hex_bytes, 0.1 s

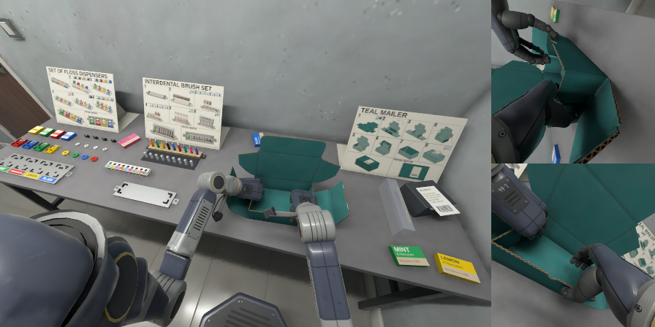R 164 583 310, 3 99 13, 18 -13 97, 54, tips 15 12 124, 21 81 125, 4 82 126, -12 82 122, -27 81 111. L 32 633 411, 13 82 56, -98 0 22, 0, tips 14 -41 124, 21 -54 125, 5 -52 125, -14 -51 123, -28 -50 109. Base. Camera 661, 0 74 67, 100 0 0

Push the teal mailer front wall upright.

80080080080080080073580080080080080080080080080080080080080080080081380A8027EF7627E6FF5800800800800800800800800800800800800800800800800800800
